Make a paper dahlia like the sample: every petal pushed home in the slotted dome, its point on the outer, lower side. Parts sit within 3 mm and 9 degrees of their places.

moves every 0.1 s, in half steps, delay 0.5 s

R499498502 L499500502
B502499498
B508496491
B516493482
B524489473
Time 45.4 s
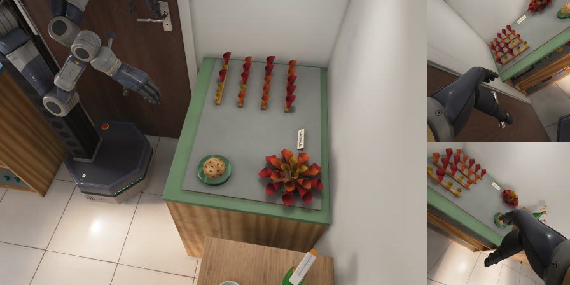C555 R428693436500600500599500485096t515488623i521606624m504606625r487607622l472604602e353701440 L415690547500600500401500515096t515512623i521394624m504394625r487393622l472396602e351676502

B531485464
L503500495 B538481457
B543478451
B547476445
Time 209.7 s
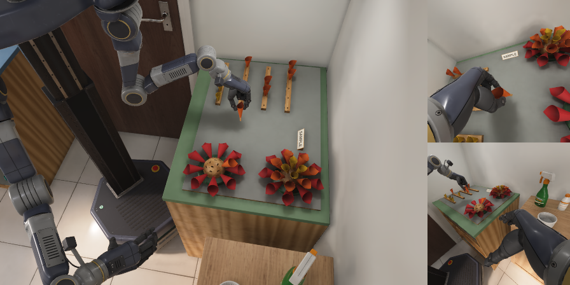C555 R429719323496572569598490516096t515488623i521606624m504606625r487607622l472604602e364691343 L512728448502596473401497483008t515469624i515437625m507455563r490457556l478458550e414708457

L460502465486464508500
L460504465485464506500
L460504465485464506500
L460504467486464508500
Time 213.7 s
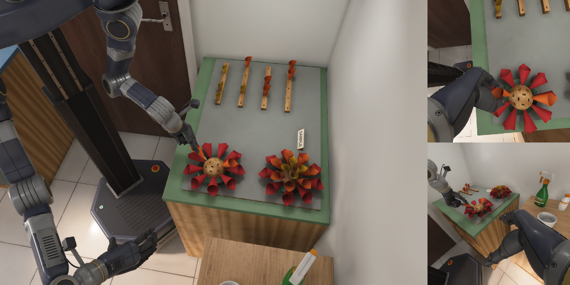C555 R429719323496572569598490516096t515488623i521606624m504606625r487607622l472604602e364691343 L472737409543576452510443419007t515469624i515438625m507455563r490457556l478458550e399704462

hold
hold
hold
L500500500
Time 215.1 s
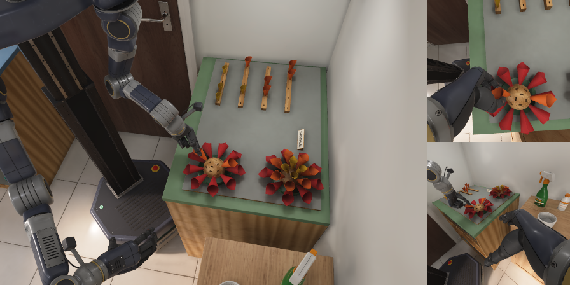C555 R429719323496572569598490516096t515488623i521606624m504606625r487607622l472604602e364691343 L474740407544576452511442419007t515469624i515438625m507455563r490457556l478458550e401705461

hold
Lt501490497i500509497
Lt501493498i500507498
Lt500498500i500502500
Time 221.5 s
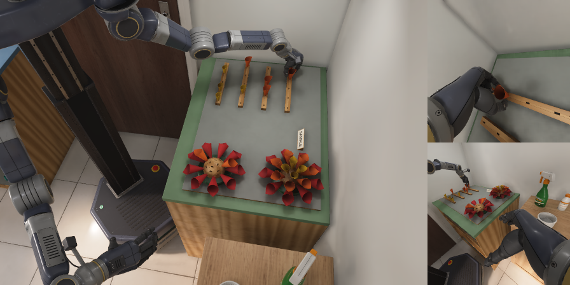C555 R430719323496572569598490516096t515488623i521606624m504606625r487607622l472604602e363691344 L573745514496600499417496444022t515479624i515428625m507456574r490460566l479461560e477680483

Lt500488500i500512500
L496498499t500495500i500504500
Lt501497499i501504498m500500499l500500499
L496496501t501493497i502509496m500500497r500500497l501500497
L498486501
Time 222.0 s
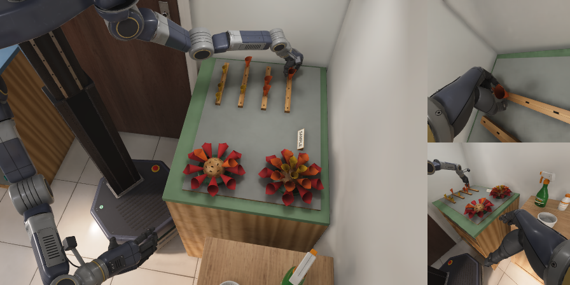C555 R430719323496572569598490516096t515488623i521606624m504606625r487607622l472604602e363691344 L573745513496600499417496444021t515479624i515428626m507456574r490460566l479461560e476680483

L498472501t501490498i501510498m500500497r500500497l501499497
L496468499502502499500i501508499m500500497r500500497l501499497
L495468495502504499500m500500497r500500497
L493470487504510499500i501509498m500500497r500500497l500500498
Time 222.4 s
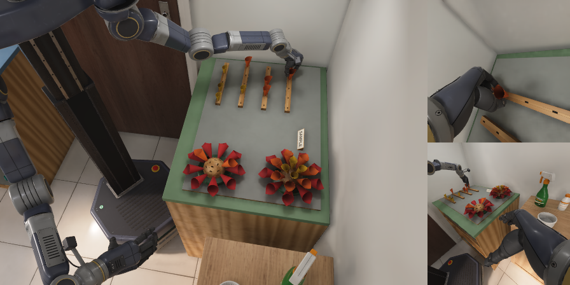C555 R430719323496572569598490516096t515488623i521606624m504606625r487607622l472604602e363691344 L573745513496600499417496445012t515472625i515435626m507456573r490460566l479461560e476681483

L493468481506518500500t500492498i501509497m500500497r500500497l500500498
L489466472509524502500
L485460467511530501500m500500497r500499498l500499498e477518508
L480462464511534501500
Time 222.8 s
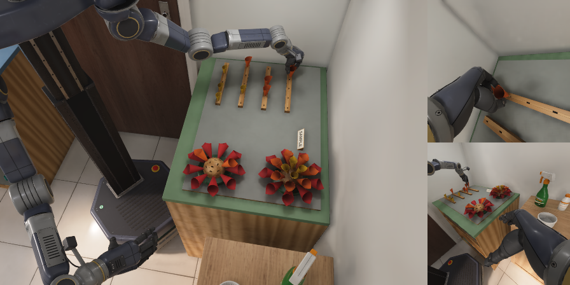C555 R430719323496572569598490516096t515488623i521606624m504606625r487607622l472604602e363691344 L573741513496600500417497445010t515471624i516436625m507456570r490460562l479460556e475681484

L480464462511536501500
L479466460513536501500i501507498m500499498r499499499l500499499
L477466459513534501500
L472468456513534501500
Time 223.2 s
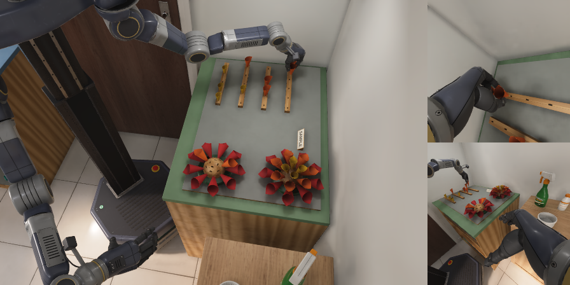C555 R430719323496572569598490516096t515488623i521606624m504606625r487607622l472604602e363691343 L571733508497600506409499458009t515470624i516437625m507456566r491460559l479460553e470686485

L469468452511536501500t501492498i501508498r500499499
L466470451511536501500
L464470450513534501500
L461472444513534501500
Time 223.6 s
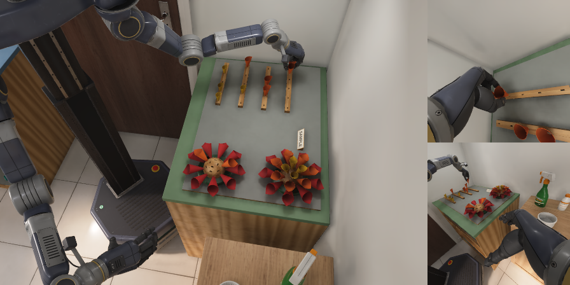C555 R430719323496572569598490516096t515488623i521606624m504606625r487607622l472604602e363691343 L568726501498599515402501481008t515470624i516438625m507455564r490459557l479459552e466689485

L458474443513536501500e477512500
L455476439513536501500e475512500
L451478439513534501500e476514494
L448482435513534501500e477514490
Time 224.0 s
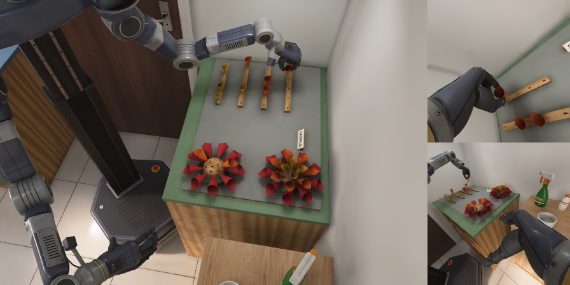C555 R430719323496572569598490516096t515488623i521606624m504606625r487607622l472604602e364691343 L562719491503597525400502508008t515469624i516438625m507455563r490458556l478459551e460693485

L445484434513534501500e476514488
L443486432513534501500e476516486
L439490431513534501500e474516486
L436494430513534501500
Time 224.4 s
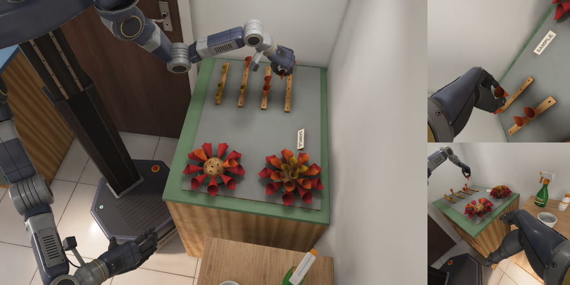C555 R430719323496572569598490516096t515488623i521606624m504606625r487607622l472604602e364691343 L552713477512593534407499538007t515469624i516438625m507455563r490458556l478459551e453698484

L434496430513536501500
L432500431513536501500
L432504429515534500500
L429508428515534500500
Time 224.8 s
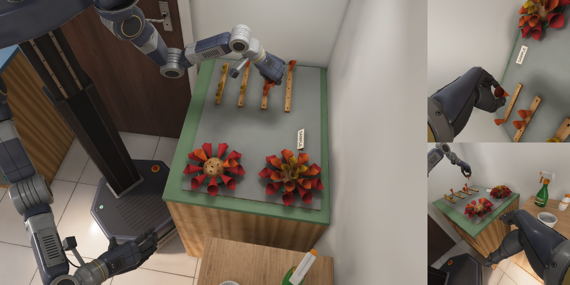C555 R430719323496572569598490516096t515488623i521606624m504606625r487607622l472604602e364691343 L542710464521590538418494557007t515469624i516438625m507455563r490458556l478459551e448700481

L427510428515534500500
L426514431515534500500e456512468
L424518431515534500500
L424520433513534501500
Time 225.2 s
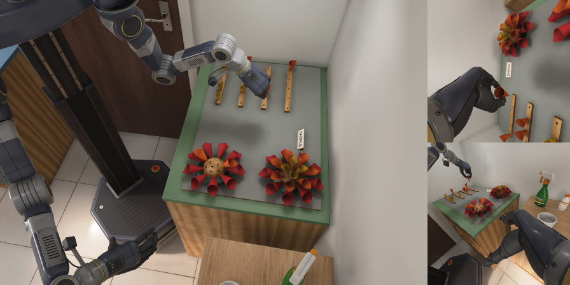C555 R430719323496572569598490516096t515488623i521606624m504606625r487607622l472604602e363691344 L528710448532586540437487576007t515469624i516438625m507455563r490458556l478459551e441704476

L425522435515534500500
L425526437515534500500e419494443
L426530439515534502500e422488456
L429532444517534502500
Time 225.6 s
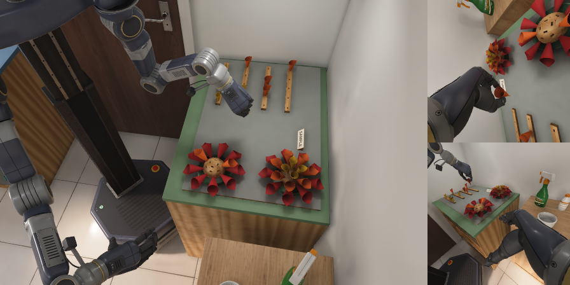C555 R429719323496572569598490516096t515488623i521606624m504606625r487607622l472604602e364691343 L513712432543581541459477588007t515469624i516438625m507455563r490458556l478459551e431707469

L433532449515534500500
L436534453515534500500
L441534456515534500500e473492507
L444532461515532502500e484496508
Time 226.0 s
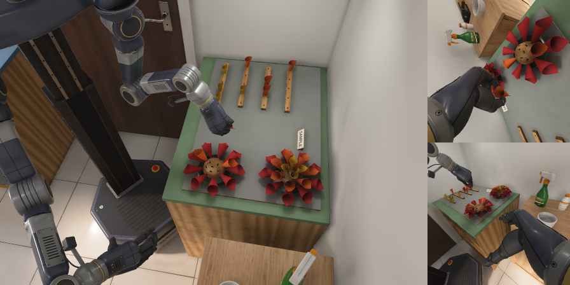C555 R429719323496572569598490516096t515488623i521606624m504606625r487607622l472604602e364691343 L497717417553577537482467593007t515469624i516438625m507455563r490458556l478459551e414708455

L449532464513530503500e492498510
L457530470511526501500e497498511
L463526477511522501500e500500508
L471522483509518502500
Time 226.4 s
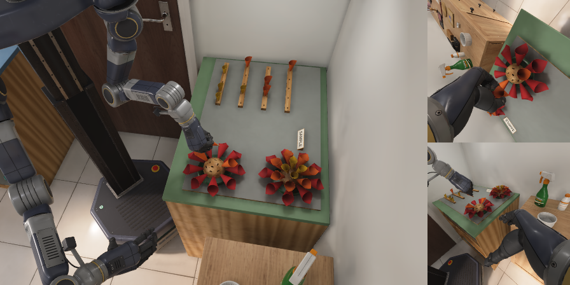C555 R429719323496572569598490516096t515488623i521606624m504606625r487607622l472604602e363691344 L483724404561573531507456589007t515469624i516438625m507455563r490458556l478459551e400705452

L478520487504512501500
L490516494502506499500
L502512501
L507506504
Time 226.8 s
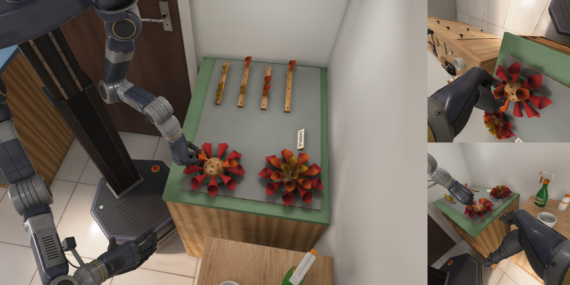C555 R429719323496572570598490516096t515488623i521606624m504606625r487607622l472604602e364691343 L472731395567570524527447580007t515469624i516438625m507455563r490458556l478459551e397704454

L505502505
hold
hold
L499500502
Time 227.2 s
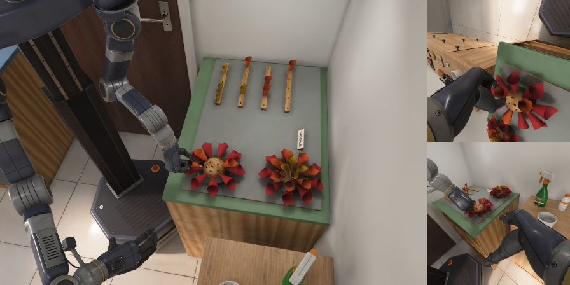C555 R429719323496572569598490516096t515488623i521606624m504606625r487607622l472604602e364691343 L468736392569569521534443575007t515469624i516438625m507455563r490458556l478459551e397704456

hold
hold
L501500502
hold
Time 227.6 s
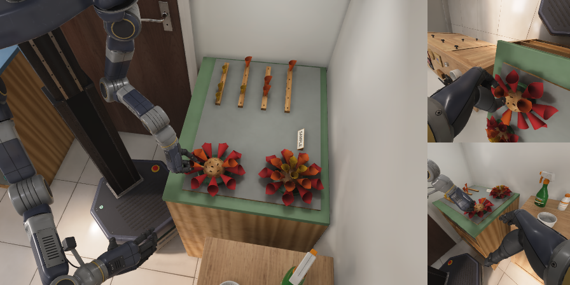C555 R429719323496572569598490516096t515488623i521606624m504606625r487607622l472604602e364691343 L469737392569569521534443575007t515469624i516438625m507455563r490458556l478459551e398704456

hold
hold
hold
L499500504
L502502506
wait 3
L501500504502502499500
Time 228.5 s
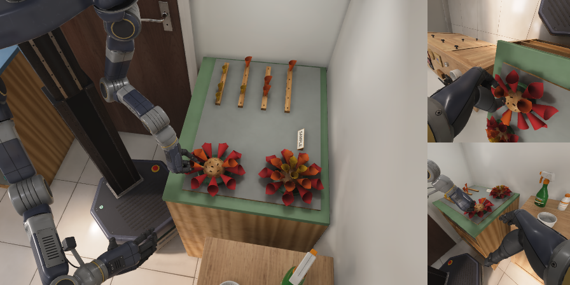C555 R429719323496572569598490516096t515488623i521606624m504606625r487607622l472604602e364691343 L469737392569569521534443575007t515469624i516438625m507455563r490458556l478459551e398704456

L503502503504502499500
L503504503506502498500
L503506505505500497500
L503504505
L503502503500500500500
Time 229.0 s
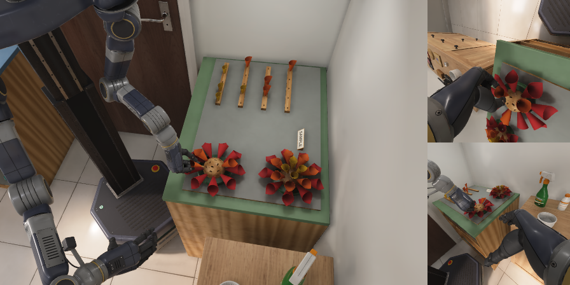C555 R429719323496572569598490516096t515488623i521606624m504606625r487607622l472604602e364691343 L469737393569569521534443575007t515469624i516438625m507455563r490458556l478459551e397704456

L503502503
L503504503
hold
hold
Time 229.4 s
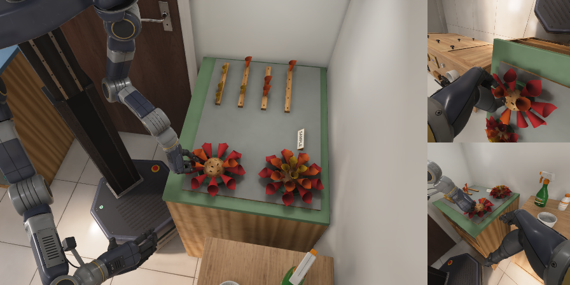C555 R429719323496572569598490516096t515488623i521606624m504606625r487607622l472604602e364691343 L470738393571567523534440572007t515469624i516438625m507455563r490458556l478459551e399704456

hold
L501502502
L503504503
L505506505498498499500
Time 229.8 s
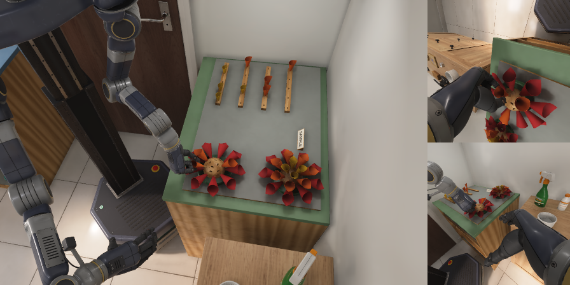C555 R429719323496572569598490516096t515488623i521606624m504606625r487607622l472604602e363691344 L471739393570567523534440572007t515469624i516438625m507455563r490458556l478459551e400705456

L505506503
L505506503
L505504505
L503504505
L502502501
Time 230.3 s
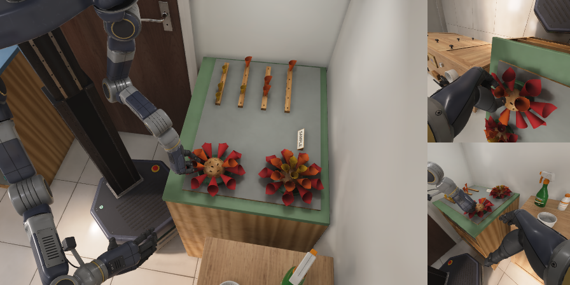C555 R429719323496572569598490516096t515488623i521606624m504606625r487607622l472604602e363691344 L472740393570567523534440572007t515469624i516438625m507455563r490458556l478459551e400705456

L501500502
hold
hold
hold
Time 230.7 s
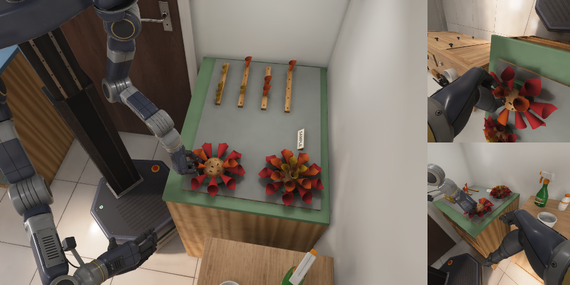C555 R429719323496572569598490516096t515488623i521606624m504606625r487607622l472604602e363691344 L473741394571567523533440573007t515469624i516438625m507455563r490458556l478459551e400704456

Lt500496499i500503499r500499500
Lt499500500i500501500r500500499
Lt500502500i500499500r500501500
Lt500503500i500497500r500501500
Lt500504500i500496500
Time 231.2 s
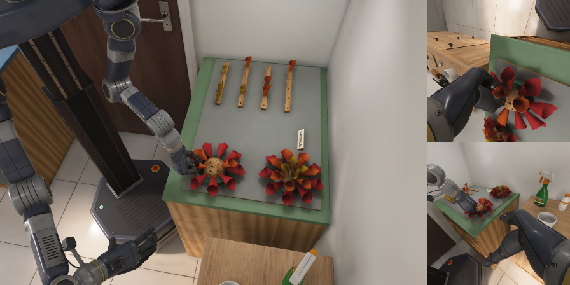C555 R429719323496572569598490516096t515488623i521606624m504606625r487607622l472604602e364691343 L473741394571567523533440573007t515469624i516438625m507455563r490458556l478459551e400704456

Lt500508500i500492500m500500502r500500502l500501501
Lt500508500i500492500m500501506r500501503l501503503
Li500493500r500501507l500502505
Lm499500506l500501503
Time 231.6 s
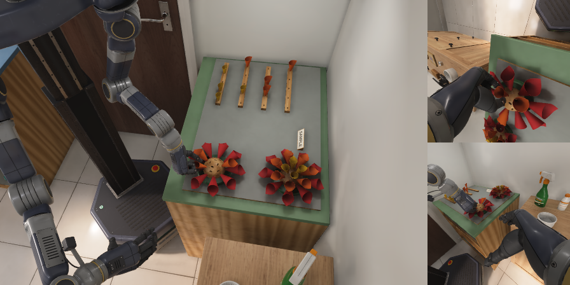C555 R429719323496572569598490516096t515488623i521606624m504606625r487607622l472604602e364691343 L473741394571567523533440573010t515471624i515437625m507455563r490459556l478459551e400704456

Lm499500506l500500502
L494494502t500501500m500501505r500500502l501500502
L485484498m500501503r500500502e497500497
L476476496r500500502e495498495
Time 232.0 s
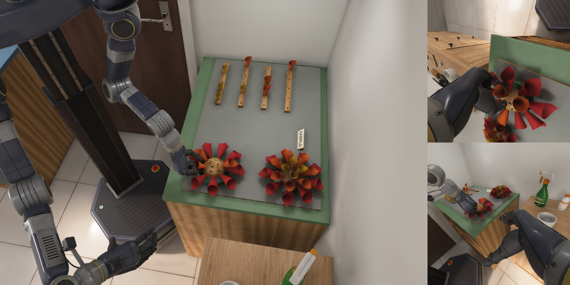C555 R429719323496572569598490516096t515488623i521606624m504606625r487607622l472604602e364691343 L473741394571567523533440573022t515479624i515427625m507456567r490460560l479461554e400704456

L472474495m500500501l500500502e495498497
L478472502e496498499
L492470517e494498500
L509468535498498501500l500500501e486494502
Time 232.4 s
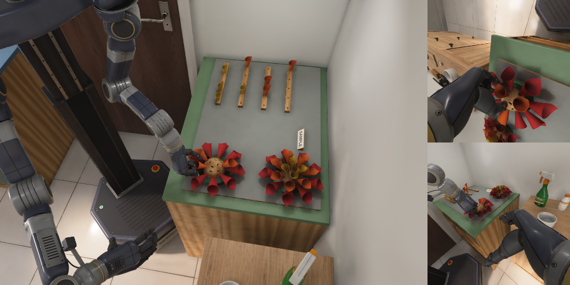C555 R429719323496572569598490516096t515488623i521606624m504606625r487607622l472604602e364691343 L472740394571567523533440573024t515480624i515426625m506456573r490460564l479461557e400704456

L525468555496494499500e474488503
L542472572489490497500e463484499
L553476583480486495500e459480492
L560480588478482493500e467482484
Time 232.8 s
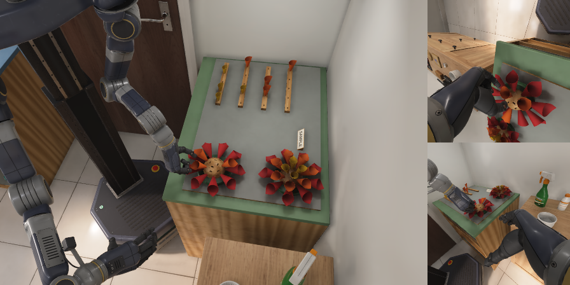C555 R429719323496572570598490516096t515488623i521606624m504606625r487607622l472604602e363691344 L467734393571567523533440573024t515480624i515426625m506457574r490460566l479461559e398704456

L564486587476478494500e483488475
L567492588476478494500e503498472
L567494588476478496500e522510474
L566496586478480495500e540518477
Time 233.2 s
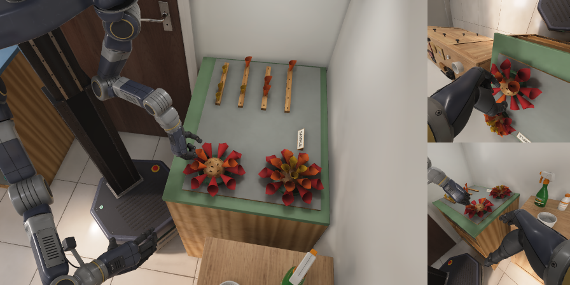C555 R429719323496572570598490516096t515488623i521606624m504606625r487607622l472604602e364691343 L474728406570568522529445578024t515480624i515426625m506457574r490460566l479461560e391701456

L567500584480482495500e552524486
L567502584481482497500e563526496
L567502584483482498500e569524504
L567504584485482498500e571522512
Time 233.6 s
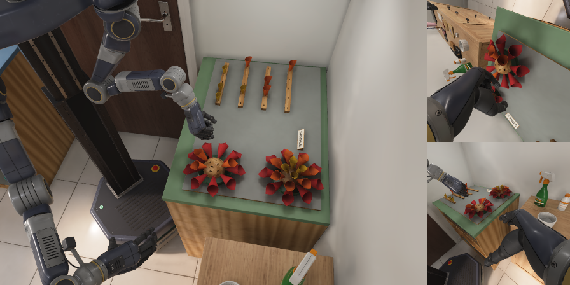C555 R429719323496572569598490516096t515488623i521606624m504606625r487607622l472604602e364691343 L488725425570569520513460591024t515480624i515426625m506457574r490460566l479461560e387699451

L567506584485484498500
L569508583487484497500
L569510581489484497500
L566510580489484497500
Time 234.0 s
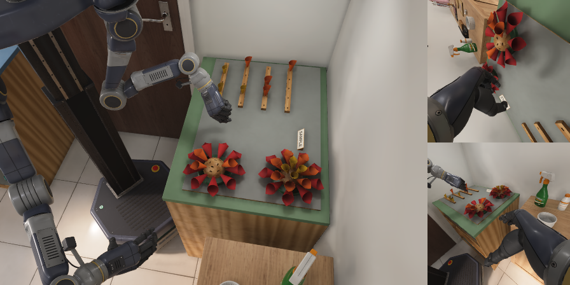C555 R429719323496572569598490516096t515488623i521606624m504606625r487607622l472604602e364691343 L504725443569570520499474597024t515480624i515426625m506457574r490460566l479461560e398703448

L565512582491484496500
L567512582493484498500
L566514580493484498500
L565516580493484498500
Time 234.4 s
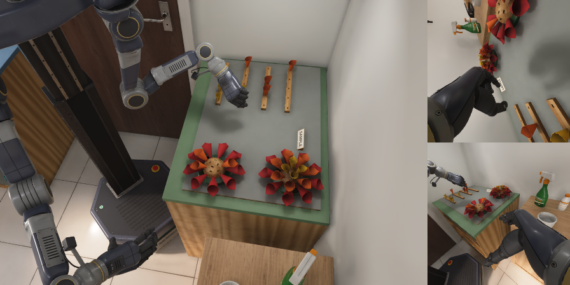C555 R429719323496572569598490516096t515488623i521606624m504606625r487607622l472604602e364691343 L521727464567571521485486598024t515480624i515426625m506457574r490460566l479461560e418708454

L565516580495484497500
L565516580497482495500e555482543
L563518581498482494500
L561520581499482496500
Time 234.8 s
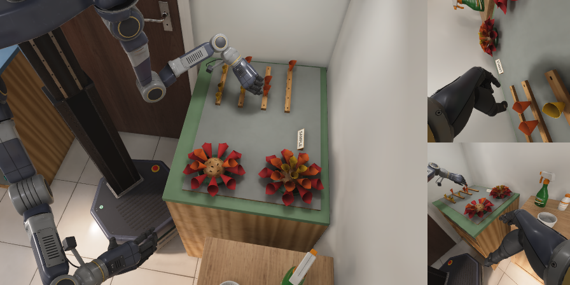C555 R429719323496572569598490516096t515488623i521606624m504606625r487607622l472604602e364691343 L534730479566571523474492596024t515480624i515426625m506457574r490460566l479461560e429708460

L562520579501480496500
L559520574502480493500
L551520567504480493500
L541520555504484493500
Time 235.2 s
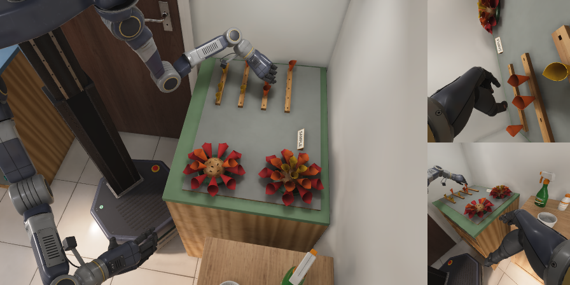C555 R430719323496572569598490516096t515488623i521606624m504606625r487607622l472604602e364691343 L549734498564571529462497592024t515480624i515426625m506457574r490460566l479461560e442705469

L534522543505490495500
L529520532503494497500
L527518524
L521514517
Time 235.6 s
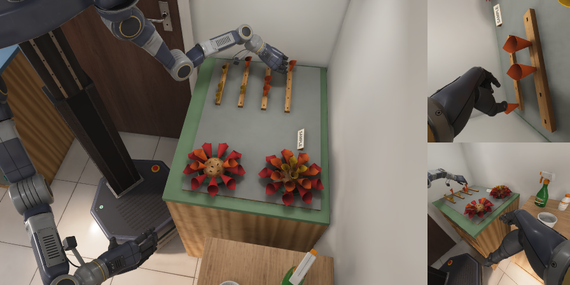C555 R430719323496572569598490516096t515488623i521606624m504606625r487607622l472604602e364690343 L564739517562568540447499585024t515480624i515426625m506457574r490460566l479461560e457697479

L513510511
L506506507
L503502503
L501500502
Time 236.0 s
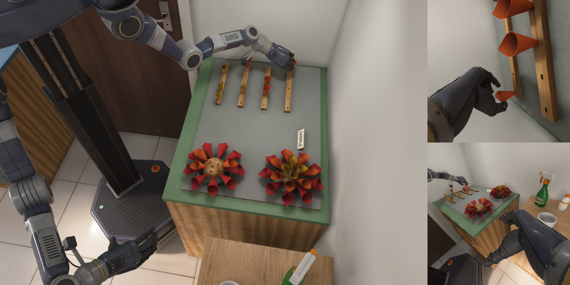C555 R430719323496572569598490516096t515488623i521606624m504606625r487607622l472604602e364690343 L571743525561566544443498582024t515480624i515426625m506457574r490460566l479461560e464692483

hold
hold
hold
hold
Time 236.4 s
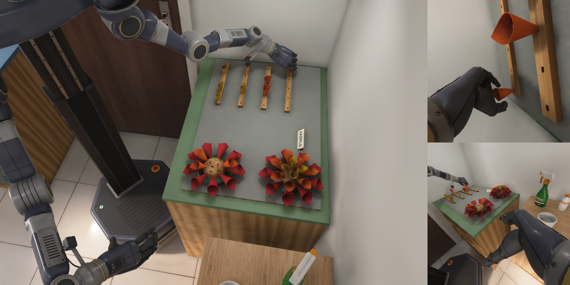C555 R430719323496572569598490516096t515488623i521606624m504606625r487607622l472604602e363690343 L575746527561566544443498582024t515480624i515426625m506457574r490460566l479461560e470684487

hold
L496496499
L495496497
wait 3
Lt500492500i499507500
Lt501489500i500511500
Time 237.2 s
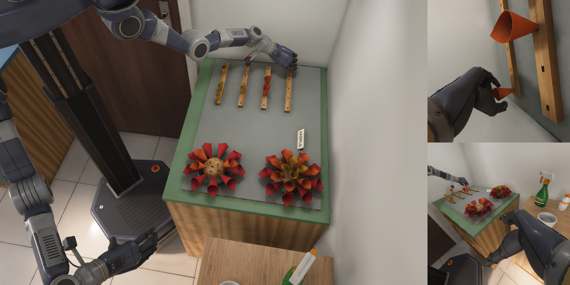C555 R430719323496572569598490516096t515488623i521606624m504606625r487607622l472604602e364690343 L575746527561566544443498582024t515480624i515426625m506457574r490460566l479461560e470684487

Lt500489500i500511500
Lt500491500i501510500
Lt500499499i500503499m500500499
Lt501495498i501507497m500500497r500500498l501500498
L498490501t501494497i501507497r500500497
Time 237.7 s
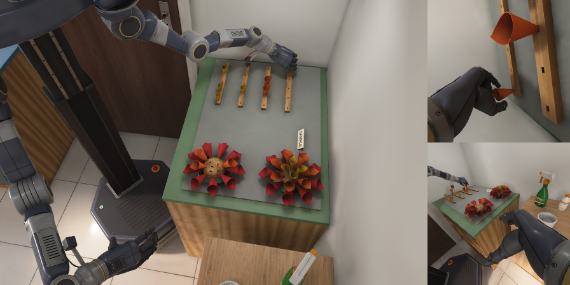C555 R430719323496572569598490516096t515488623i521606624m504606625r487607622l472604602e364690343 L574746527561566544443498582019t515477624i515429625m506457574r490460566l479461560e470685487

L498478501t501490498i501509498m500500497l501500497
L496470499m500500497r500500497l501500497
L495472497m500500497r500500497
L490478486m500500497r500500497l500500498
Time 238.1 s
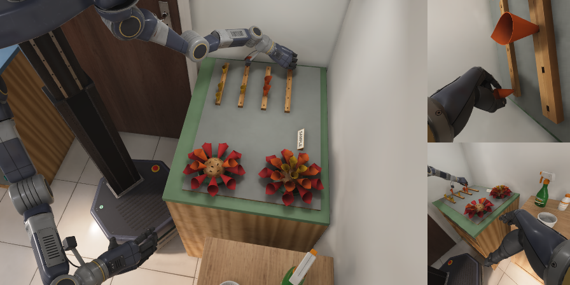C555 R430719323496572569598490516096t515488623i521606624m504606625r487607622l472604602e364690343 L574746527561566544443498582012t515473624i515435625m506457573r490460565l479461559e470685487

L483484467500502500500m500500497r500500497l500500498
L471488446501504502500
L461484430500508506500m500500497r500499497l500499498
L453478417500512508500
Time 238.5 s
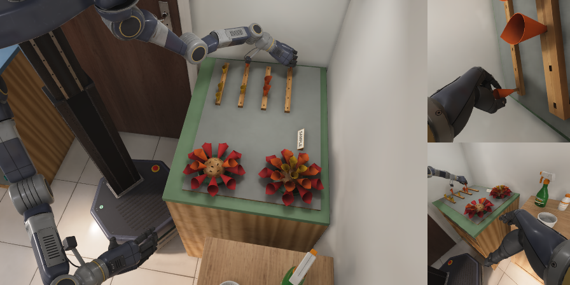C555 R430719323496572569598490516096t515488623i521606624m504606625r487607622l472604602e364690343 L574741526561566544443498582010t515471624i515436625m507456570r490460562l480461556e468687486

L450474412501514510500m500500497
L449474408501514510500t500491498i501508498m500499498r499499499l500499499
L449474408501514510500
L447474408503514510500
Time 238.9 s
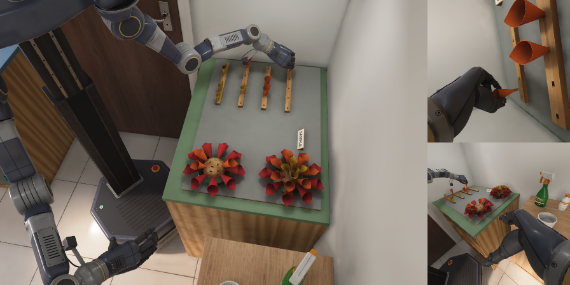C555 R430719323496572569598490516096t515488623i521606624m504606625r487607622l472604602e364690343 L570738518561567543445497583009t515470624i515437625m507456567r491460559l479461554e462693481

L447472408503514510500r500498499l500499499
L447472408504514509500
L445472409504514509500
L445472409504514509500
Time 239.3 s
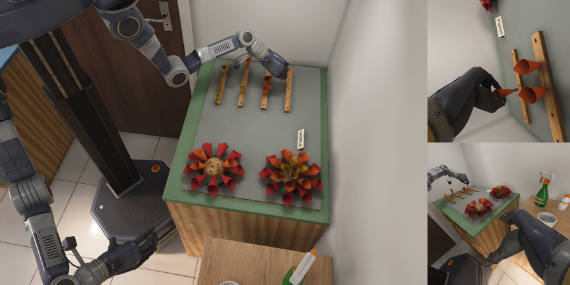C555 R430719323496572569598490516096t515488623i521606624m504606625r487607622l472604602e364690343 L559733497560571537454493588008t515470624i515437625m507456563r490459557l479460552e451702472

L447474408506514509500
L446476407506514509500
L447476408506514509500
L447476408509514510500
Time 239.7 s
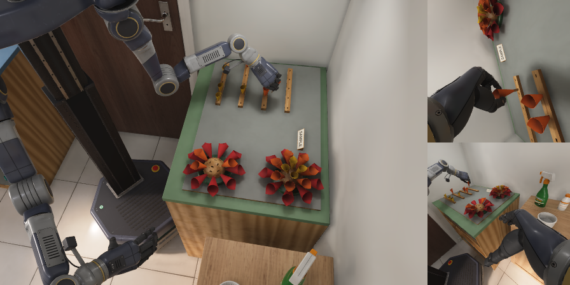C555 R430719323496572569598490516096t515488623i521606624m504606625r487607622l472604602e364690343 L547728477558574533464487592007t515469624i515437625m507455563r490457556l478458551e442706466

L446478407511514510500
L446482407511516510500
L448484406511516512500
L448486406513516511500e530496504
